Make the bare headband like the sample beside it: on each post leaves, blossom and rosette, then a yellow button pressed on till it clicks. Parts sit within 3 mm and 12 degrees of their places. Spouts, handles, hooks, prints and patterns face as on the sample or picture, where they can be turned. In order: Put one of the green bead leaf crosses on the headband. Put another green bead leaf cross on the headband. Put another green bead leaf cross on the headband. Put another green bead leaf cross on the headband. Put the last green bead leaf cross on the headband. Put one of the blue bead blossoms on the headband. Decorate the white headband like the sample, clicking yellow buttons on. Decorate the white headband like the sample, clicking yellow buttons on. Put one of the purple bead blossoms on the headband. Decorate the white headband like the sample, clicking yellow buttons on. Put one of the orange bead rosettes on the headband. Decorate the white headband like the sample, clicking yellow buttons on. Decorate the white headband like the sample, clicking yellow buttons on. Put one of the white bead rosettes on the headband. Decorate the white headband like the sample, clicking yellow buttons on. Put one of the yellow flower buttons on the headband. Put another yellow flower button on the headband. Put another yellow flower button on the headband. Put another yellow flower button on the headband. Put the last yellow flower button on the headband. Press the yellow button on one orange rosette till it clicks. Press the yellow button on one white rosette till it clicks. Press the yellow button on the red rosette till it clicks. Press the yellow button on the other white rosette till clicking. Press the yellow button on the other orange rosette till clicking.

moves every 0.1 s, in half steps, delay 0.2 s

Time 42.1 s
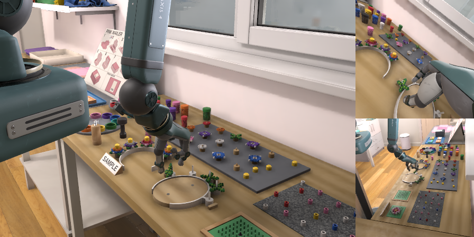C520 R495601450492599510578500563028t515517624i516576626m506543574e486462432

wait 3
R499500502498496496500
R497500500498488493500
R496500502495482488500
R495498503494476482500
R493498505494472479500
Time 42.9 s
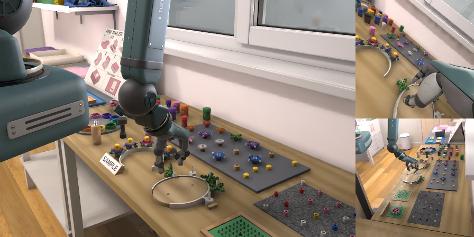C520 R494601450494599509575499566028t515517624i516576626m506543574e486462432

R490498505492470478500
R490500505492470478500
R490500505492470478500
R492500504492470478500
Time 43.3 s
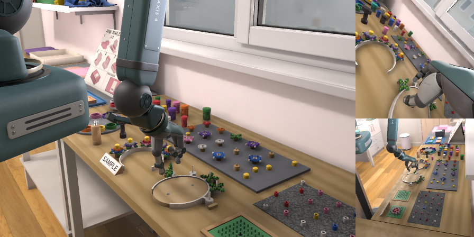C520 R494601450506600505561493579028t515517624i516576626m506543574e485463434

R492498504492470478500
R492498504492472478500
R492500504492472478500
R492500504492472475500
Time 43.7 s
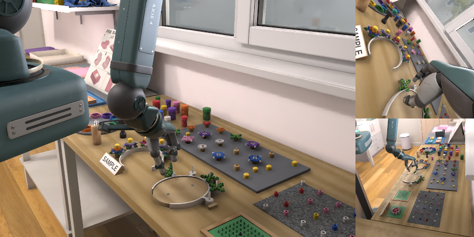C520 R493601451522598502541489591028t515517624i516576626m506543574e483465436

R492500504492472475500
R492500504492472475500
R492500504492472475500
R492500504492472475500
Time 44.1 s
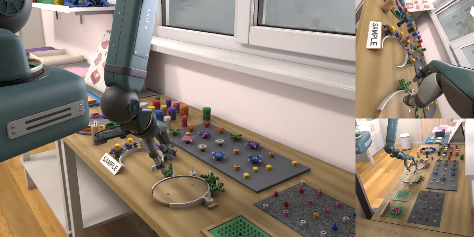C520 R492600452538593502520489597028t515517624i516576626m506543574e482467439

R492502504494474474500
R492502504494474474500
R492502501494474474500
R493500502494478476500
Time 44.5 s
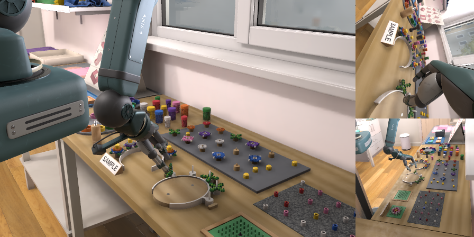C520 R491600453553584506499493600028t515517624i516576626m506543574e480471441

R494504500496482481500
R499514502496490489500
R503526503
R507530501
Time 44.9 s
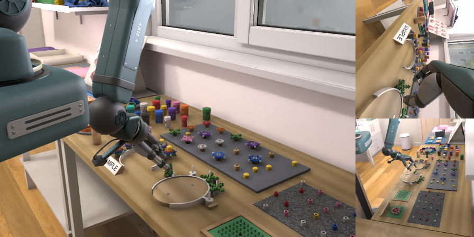C520 R490600453565575512483499598028t515517624i516576626m506543574e479475444

R510524501500502500500
R507512501
R503504500
hold
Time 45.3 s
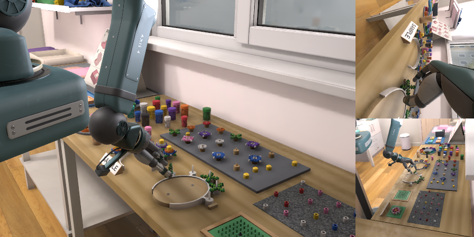C520 R491605454567574512482500598028t515517624i516576626m506543574e480481445

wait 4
R502502501501500498500
hold
R503502500501498496500
R503502500
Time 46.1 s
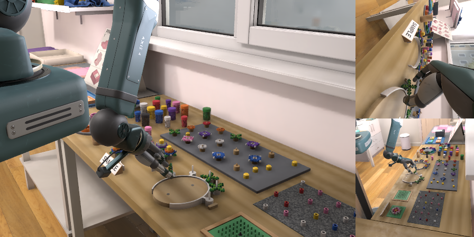C520 R491606454567573512482500598028t515517624i516576626m506543574e480481445

R503504500501498496500
R503504500
R503502500500498497500
R503502500500498497500
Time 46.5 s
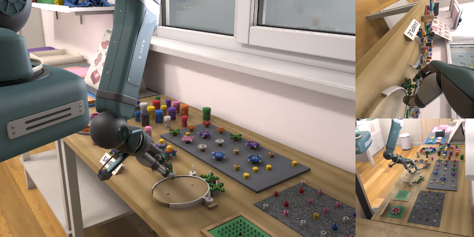C520 R492606454569571514481500598028t515517624i516576626m506543574e481483446

hold
R501500498501500498500
hold
R500500500
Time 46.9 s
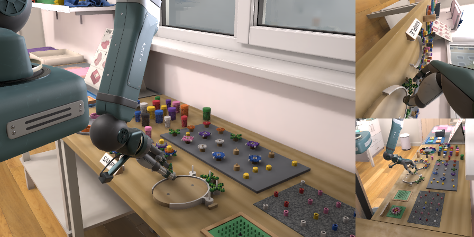C520 R492607454570570514480500598028t515517624i516576626m506543574e481484446

Rt500505500i500494500
hold
Rt500505500
Ri500497499m500500499
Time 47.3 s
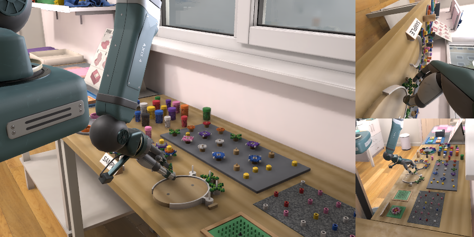C520 R492607454570570514480500598025t515519624i516574626m506543574e481485446

Ri499500500m500501500
hold
hold
Rt500501500i500498500
Rt500502500
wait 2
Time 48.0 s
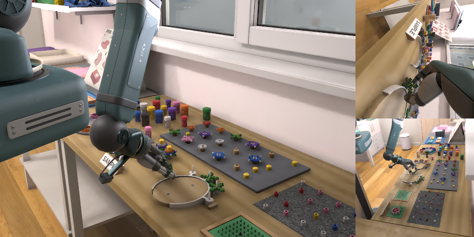C520 R492607454570570514480500598020t515522624i515571626m506544574e481485446

Rm500499500
hold
hold
hold
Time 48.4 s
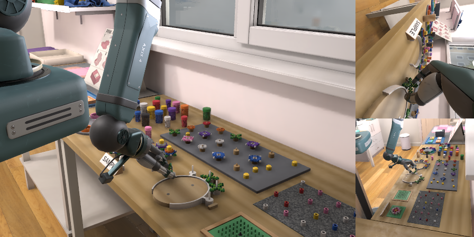C520 R492607454570570514480500598018t515524624i515570626m506544574e481485446

hold
hold
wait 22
Rt500501500i500499500
hold
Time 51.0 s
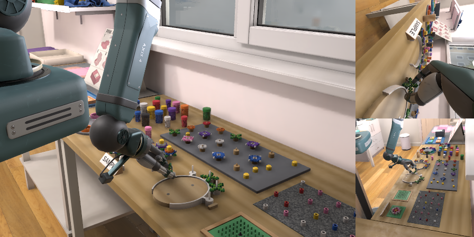C520 R492607454570570514480500598018t515524624i515569626m506543574e481485446

hold
hold
hold
hold
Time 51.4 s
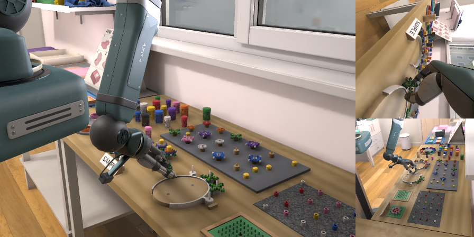C520 R492607454570570514480500598017t515524624i515569626m506543574e481485446

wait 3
R498496499
R497494500
R496492499
R496490499500498500500
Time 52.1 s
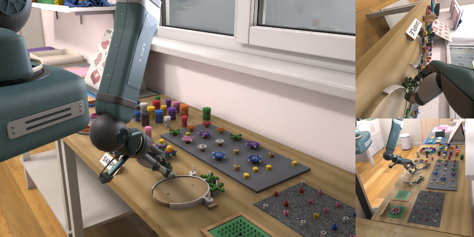C520 R492606454570570514480500598017t515524624i515569626m506543574e481484446

R497486497
R498482499
R498480499
R498480499
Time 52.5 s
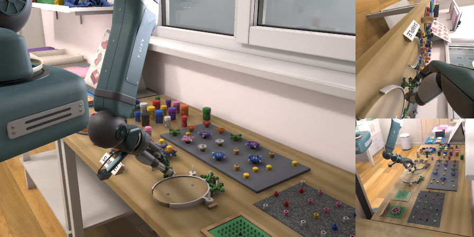C520 R492603454570570515479500598017t515524624i515569626m506543574e480481445

hold
hold
hold
R502498501502504504500
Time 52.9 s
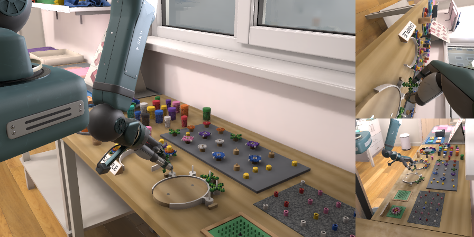C520 R491601453570570515479500598017t515524624i515569626m506543574e480478445

R502498501504506508500
R503498500504510511500
R503500500505510512500
R502500501504510514500
R502498501504510514500
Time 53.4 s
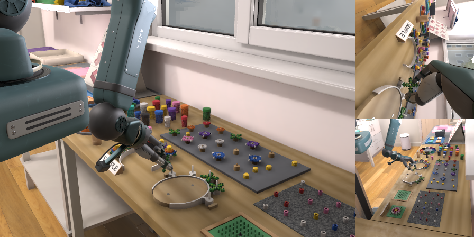C520 R491601453567573514483497599017t515524624i515569626m506543574e480477444

R503498500505512512500
R503498500505512512500
R502500501505510512500
R502500501505510512500
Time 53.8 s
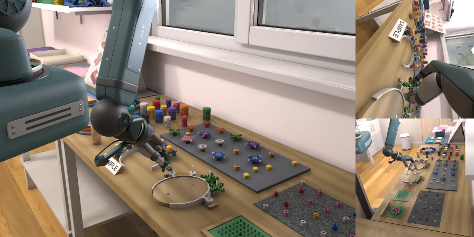C520 R492601454561578511492493599017t515524624i515569626m506543574e481475443

R503500500505512512500
R504498501505512512500
R504498501505512512500
R503498500504510511500
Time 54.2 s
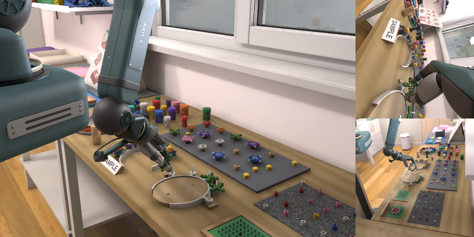C520 R492601454555583509500489599017t515524624i515569626m506543574e481474442

R503500500504510511500
R502500501505512512500
R502500501505512512500
R503498500505512512500
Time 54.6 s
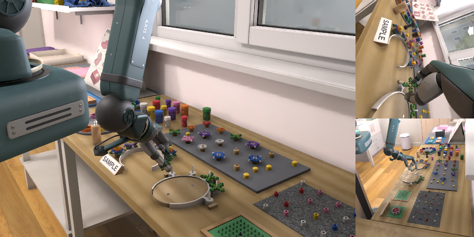C520 R492601454548587508509486599017t515524624i515569626m506543574e482472441

R503498500505512512500
R503500500505512512500
R503500500505512512500
R503500500504512511500
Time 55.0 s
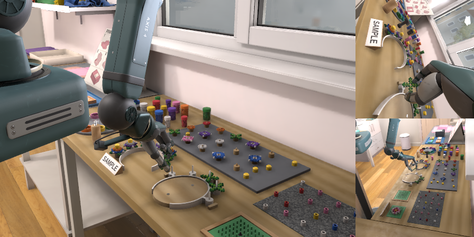C520 R492601454540591508520483596017t515524624i515569626m506543574e482471440

R503498500504512511500
R502500501507512511500
R502500501507512511500
R503500500504512511500
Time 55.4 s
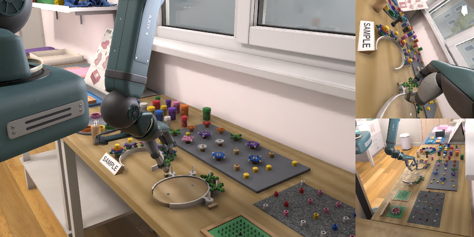C520 R493601454534594507529482594017t515524624i515569626m506543574e483470439

R503498500504512511500
R503498500505512512500
R502500501507512511500
R503500500505512510500
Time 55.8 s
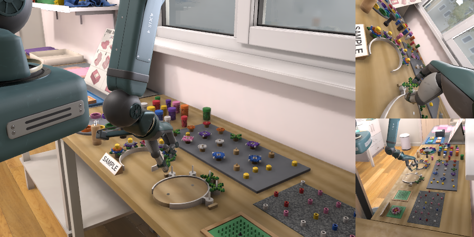C520 R493601454527596508538482591017t515524624i515569626m506543574e483469438

R503500500504512511500
R503500500505512512500
R503500500505512512500
R503500500505512510500
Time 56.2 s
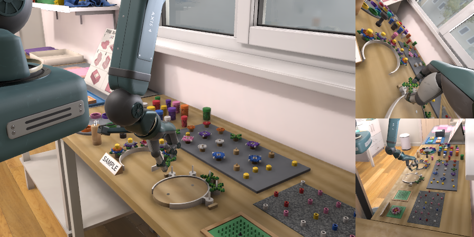C520 R493601454520597510547482586017t515524624i515569626m506543574e484468438

R503500500505512510500
R501500498505512512500
R501500498505514512500
R503500500505512510500
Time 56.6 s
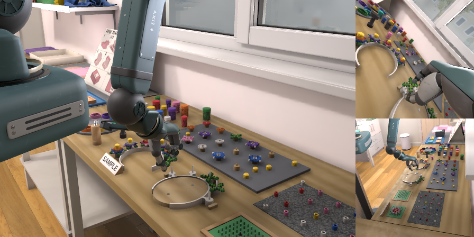C520 R493601454513598512556482581017t515524624i515569626m506543574e484468437

R503500500505512510500
R503500500505512510500
R503500500505514512500
R503500500505514512500
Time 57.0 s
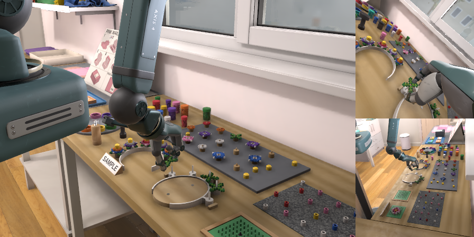C520 R493601454507599515564484575017t515524624i515569626m506543574e485467436

R503500500505512510500
R503500497505512510500
R503500497505514510500
R501500498505514510500
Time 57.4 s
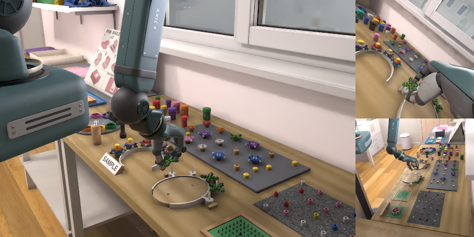C520 R493601454501598518572487568017t515524624i515569626m506543574e485467436

R503500500505512510500
R503500500504512511500
R503500500504514511500
R501500498507514511500
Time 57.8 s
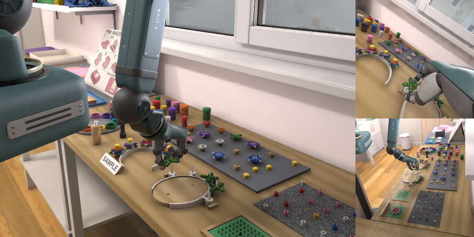C520 R494601454495597522580490560017t515524624i515569626m506543574e486466435

R501500498505514510500
R501502498505512510500
R503500500505512510500
R503500500505512510500
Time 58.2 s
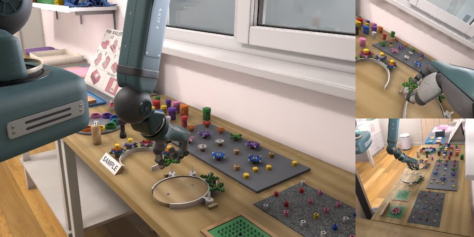C520 R494601454490596526585494552017t515524624i515569626m506543574e486466434

R503500500505512510500
R501502498504510508500
R501500498502506504500
hold
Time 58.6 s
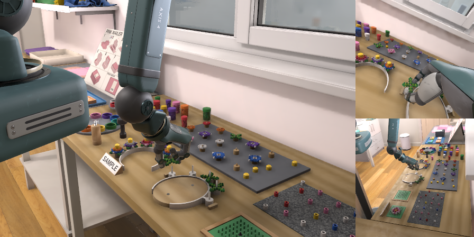C520 R494601454486594531590498544017t515524624i515569626m506543574e487466434

hold
hold
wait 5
R500506500
R499510502
